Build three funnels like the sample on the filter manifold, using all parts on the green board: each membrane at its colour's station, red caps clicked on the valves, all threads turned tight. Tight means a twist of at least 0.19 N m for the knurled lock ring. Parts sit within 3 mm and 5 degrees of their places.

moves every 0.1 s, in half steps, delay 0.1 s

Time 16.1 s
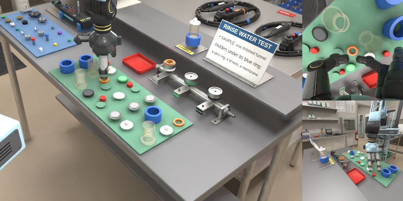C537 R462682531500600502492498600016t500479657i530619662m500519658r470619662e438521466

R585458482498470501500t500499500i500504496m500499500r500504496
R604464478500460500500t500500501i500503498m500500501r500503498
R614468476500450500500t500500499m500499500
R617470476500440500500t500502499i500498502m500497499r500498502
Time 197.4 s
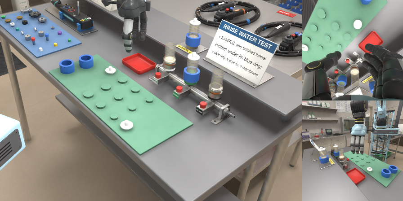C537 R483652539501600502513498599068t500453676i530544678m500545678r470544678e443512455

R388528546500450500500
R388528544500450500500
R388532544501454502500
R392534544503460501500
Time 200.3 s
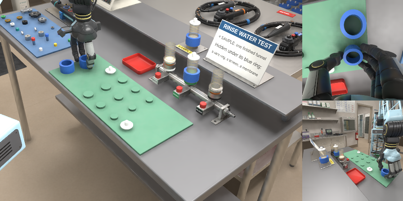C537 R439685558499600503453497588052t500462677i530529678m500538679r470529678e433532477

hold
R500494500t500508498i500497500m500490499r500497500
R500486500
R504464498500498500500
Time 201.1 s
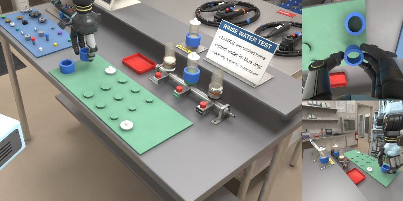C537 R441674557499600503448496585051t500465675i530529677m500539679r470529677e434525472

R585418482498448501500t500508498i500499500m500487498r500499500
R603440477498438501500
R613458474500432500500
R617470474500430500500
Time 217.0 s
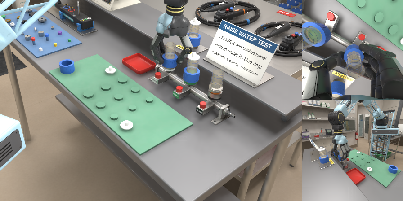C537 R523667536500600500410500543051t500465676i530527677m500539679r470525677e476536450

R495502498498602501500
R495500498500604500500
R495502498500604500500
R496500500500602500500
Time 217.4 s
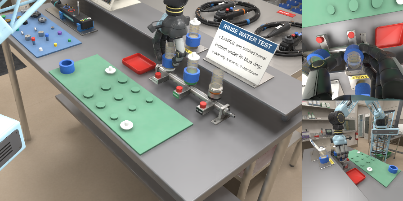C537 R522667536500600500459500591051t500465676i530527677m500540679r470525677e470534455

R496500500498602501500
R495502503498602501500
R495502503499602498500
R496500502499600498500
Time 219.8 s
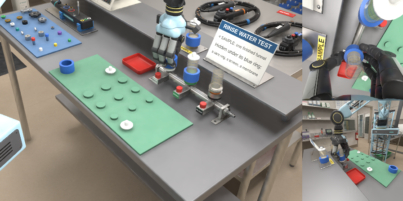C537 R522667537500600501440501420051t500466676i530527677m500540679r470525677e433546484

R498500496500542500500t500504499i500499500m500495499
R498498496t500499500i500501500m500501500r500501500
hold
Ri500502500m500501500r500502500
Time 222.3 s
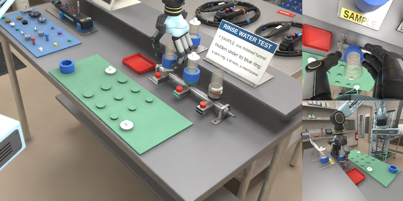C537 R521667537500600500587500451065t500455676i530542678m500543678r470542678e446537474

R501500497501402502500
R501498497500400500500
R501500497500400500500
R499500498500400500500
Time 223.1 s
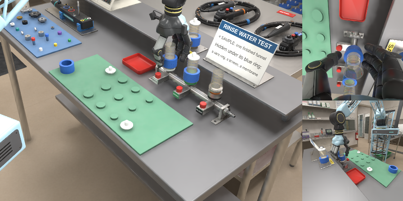C537 R521667536500600500564500577065t500455676i530542678m500543678r470542678e459533463

R502502499500400500500
R504500498500402500500
R502500499500402500500
R500500500500400500500
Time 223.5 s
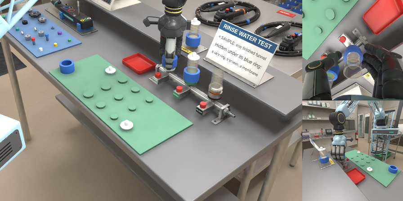C537 R522667536501600500500500600065t500455676i530542678m500543678r470542678e466533458

R503500501500400500500
R503498501500400500500
R501498502501402502500
R500500500501402502500
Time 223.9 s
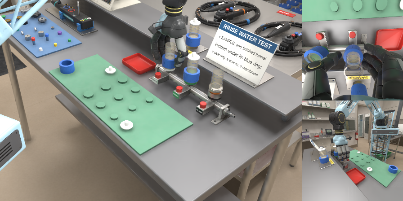C537 R522667536501600500436501576065t500455676i530542678m500543678r470542678e472534453

R503502501500402500500
R501502502500400500500
R499500503500400500500t500501500
R501500502500412500500t500504500i500496500m500496500r500496500
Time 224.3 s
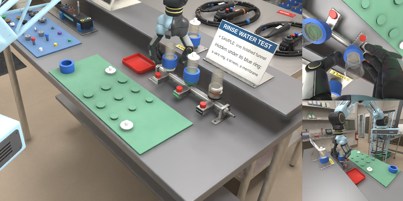C537 R522667536501600500402501518065t500455676i530542678m500543678r470542678e479537448

R500500500500428500500t500508500i500493500m500492500r500493500
R498500501500454500500t500511500i500489500m500489500r500490500
R500500500500480500500t500512500i500488500m500488500r500489500
R500498500t500501500i500501500m500499500r500501500
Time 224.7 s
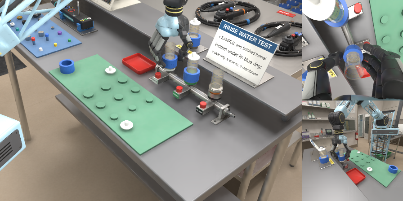C537 R522667537501600500406501467055t500461676i530536678m500539678r470537678e483539444

Rt500503499i500502500m500497499r500502500
R500500500t500508497i500501499m500494498r500500499
Rt500513496i500496499m500491498r500495499
hold
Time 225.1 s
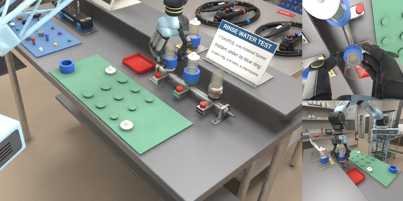C537 R522667537501600500406501465052t500463676i530534678m500539678r470535678e484539444

R500498500500508500500t500514497i500494499m500488498r500494499
R499498498500534500500m500487498
R499498498500562500500
R498500496500586500500i500498500m500486498r500498500
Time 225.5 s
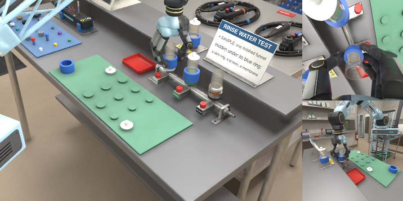C537 R522667537500600500404500474051t500465675i530528677m500539678r470528676e483539445

R496500497500598500500
R496500497499602498500
R496500497499604498500
R496500497499604498500
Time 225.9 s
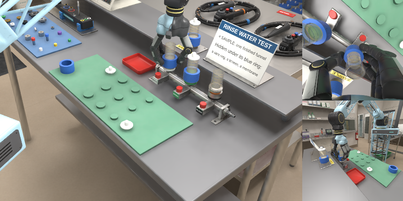C537 R523667536500600500407500536050t500465675i530527677m500539679r470527676e478536449

R497500499500604500500
R496500500500602500500
R496500500500602500500
R496500500497602499500
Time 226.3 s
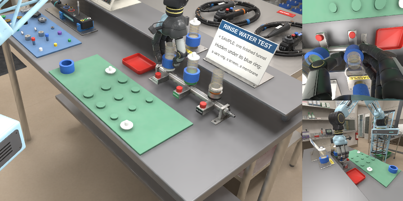C537 R522667536500600500453500588050t500465676i530527677m500539679r470527676e471534454

R496500502497602499500
R496500502499602498500
R496500502500602500500
R496500502500602500500
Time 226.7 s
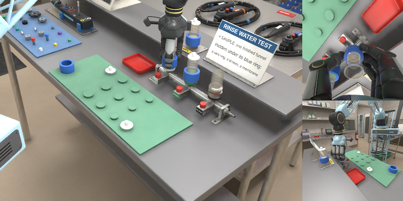C537 R522667536500600500521500598050t500465676i530527677m500539679r470526676e464533459

R497500504498602501500
R497500504497602499500
R499500503499602498500
R499500503500602500500
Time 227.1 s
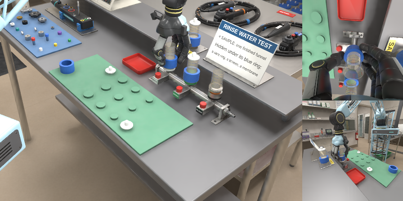C537 R521667536499600500580501560050t500465676i530527677m500539679r470527676e457534465

R499500503500602500500
R499500503500602500500t500514497i500497500m500483497r500498500
R501500502500602500500
R501500502498602501500
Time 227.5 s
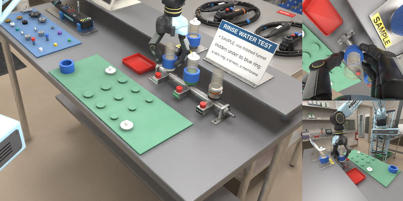C537 R521667536500600500600500494050t500466676i530527677m500539679r470527677e450535470

R501500502498602501500
R501500502500602500500
R503500501500602500500
R503500501500600500500
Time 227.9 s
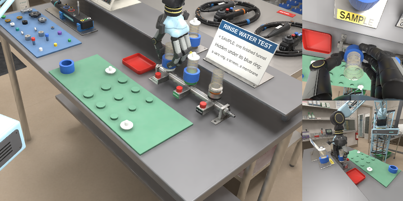C537 R521667537500600500571500430050t500466676i530526677m500539679r470526677e444538475

R502500499500600500500
R502500499500600500500
R502500499500598500500
R502500499500596500500
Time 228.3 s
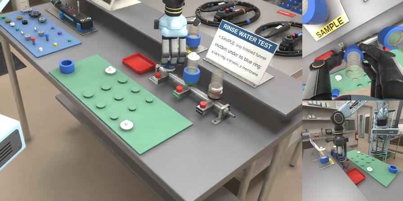C537 R522667537500600501509501400050t500465676i530526677m500539679r470526677e439541480

R501500497500592500500e469524523
R501500497500574500500
R499500498500552500500
R499500498500528500500
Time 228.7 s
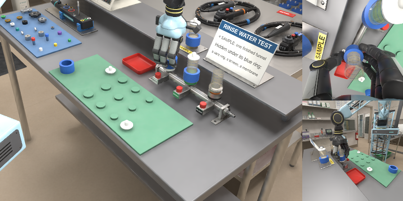C537 R522667537500600501450501413050t500465676i530525677m500539679r470526677e433546484

hold
hold
hold
R499498498t500507499i500500499m500491499
Rt500501500i500499500m500499500
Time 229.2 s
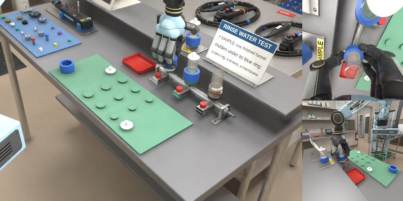C537 R522667537500600501441501419052t500465676i530525677m500540679r470525677e433546485

Rt500499500i500501500m500501500r500501500
hold
Rt500500499i500502500m500501500r500502500
Rt500499500i500502500m500501500r500502500
Rt500496499i500506500m500505499r500506500
Rt500492499i500515500m500507499r500513501
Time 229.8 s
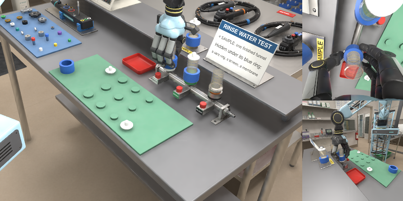C537 R522667537500600501440501420056t500462676i530527677m500541679r470527677e433546485

R501492497t500491499i500514501r500514501
R500482500t500495500m500503500
R500456500m500499500
R500430500i500502500r500503500
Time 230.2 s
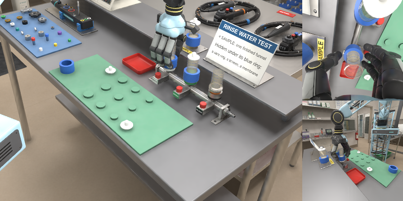C537 R522666537500600501440501420069t500455676i530541678m500548678r470540678e432545484

R500404500m500497499
R500396500m500497499
R494408501498496501500m500497500
R486434503498488501500t500501500i500499500m500499500r500499500
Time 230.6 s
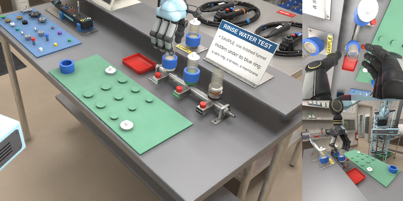C537 R522649537500600501440501420067t500455676i530542678m500545678r470542678e430537481

R469470505498476501500t500505500i500496500m500496500r500496500
R455500508500462500500t500508500i500492500m500493500r500492500
R433526511500448500500t500511500i500489500m500490500r500490500
R416540513500436500500t500512500i500488500m500489500r500489500
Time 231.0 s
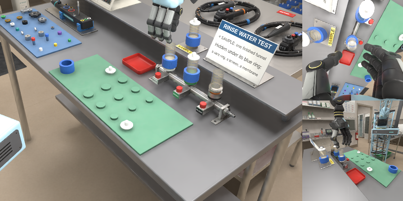C537 R516641538500600500453500412060t500458676i530539678m500541678r470539678e426531478

R398542516500430500500t500512500i500488500m500488500r500489500
R387536517500428500500t500512500i500489500m500488500r500489500
R381528518500430500500t500505500i500495500m500490500r500496500
R382528517500430500500t500505500i500496500m500496500r500496500
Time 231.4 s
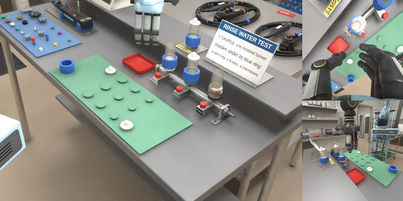C537 R497649541500600501498501400034t500471676i530526678m500528678r470526678e418526476

R390542518500430500500t500501500i500499500m500501500r500500501
R399562515500430500500t500506498i500497499m500499499r500498499
R416580513498438501500t500502500i500499500m500498500r500499500
R433588511498446501500t500503499i500499500m500499500r500498500
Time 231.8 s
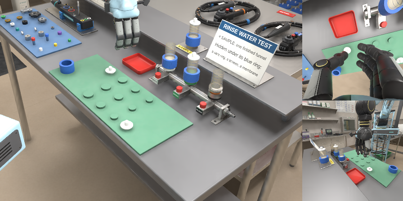C537 R475657545500600501545501411026t500475676i530522678m500524678r470524678e411522475

R454582507500462500500t500506498i500497499m500497499r500496499
R470568503502476499500t500500501i500500501m500499500r500499500
R487546500503488501500t500502500i500499500m500499500r500499500
R496530500t500497502i500501501m500500501r500501501
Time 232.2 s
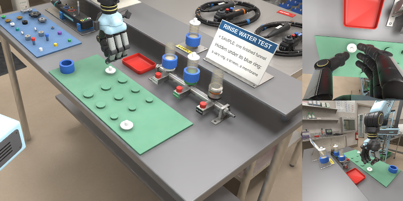C537 R465674547500600500569500428019t500479674i530520677m500522677r470521677e410528479

R502516499t500498501
Ri500501500
hold
Rt500499500
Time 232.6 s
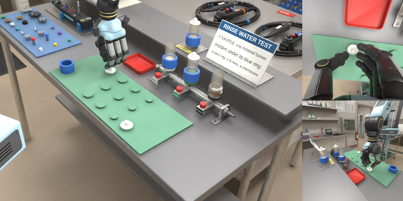C537 R464678547500600500571501429021t500477676i530521678m500522678r470522678e412530481

hold
R500502500
R500512500
R501522502499500498500
R499528503
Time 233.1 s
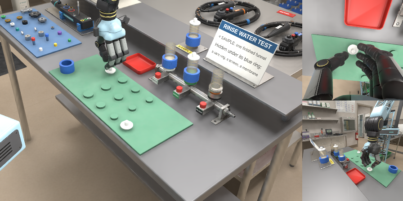C537 R464678547500600501571501429022t500476676i530522678m500522678r470522678e412530481

R498526501
R500518500
R500510500t500503500i500497500m500497500r500497500
R500504500t500505500i500495500m500495500r500495500
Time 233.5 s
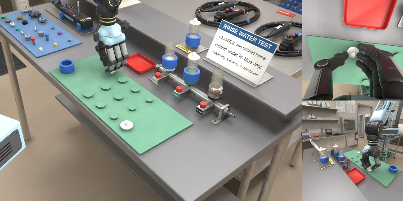C537 R464683547500600500571500429022t500476676i530522678m500522678r470522678e412533483

R499504498t500505500i500495500m500495500r500495500
Rt500505500i500495500m500495500r500495500
Rt500505500i500495500m500495500r500495500
Rt500505500i500495500m500495500r500495500
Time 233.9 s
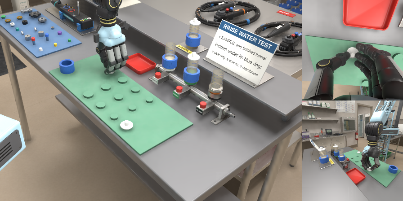C537 R464684547500600500571500429013t500481676i530517678m500517678r470517678e412534483

Rt500500499i500495500m500500499r500495500
Ri500495500m500500499r500494500
Ri500495500r500494500
Rt500503499i500500499m500498499r500500499
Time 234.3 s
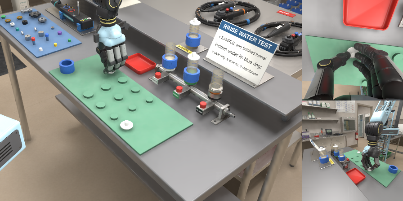C537 R464684547500600500571500429012t500482676i530511678m500517678r470511678e412534483

Rt500506499i500500499m500497499r500500499
Ri500500499m500496499
R501492502
R503480501500498500500
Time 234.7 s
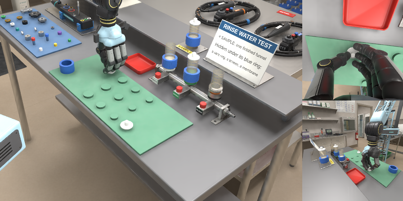C537 R464684547500600500571500429010t500483676i530510677m500517678r470509677e412534483

R512458498500490500500m500495499r500499500
R522438495500482500500
R539418493500472500500
R552410491498462501500
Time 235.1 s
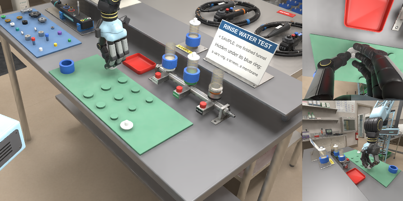C537 R466677547501600500575500434010t500484676i530509677m500517679r470509677e413529480

R569408486498450501500
R583414485498440501500
R595422483500434500500
R600432483500430500500
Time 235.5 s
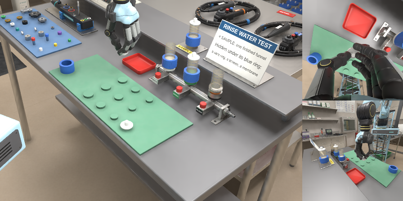C537 R479659544501600500592500462010t500484676i530509677m500517679r470508677e421521472

R603436481498428501500
R605438480498428501500
R602442482501430502500
R594450484501434502500e561502474
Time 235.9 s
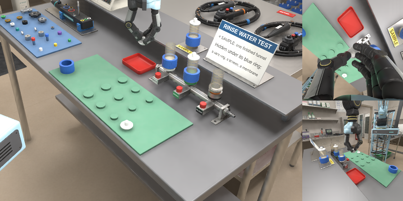C537 R499646541501600500599499510010t500484676i530509677m500517679r470508677e436518464

R581466486500440500500e551510482
R567484489500448500500
R552502491500460500500
R539510493500472500500
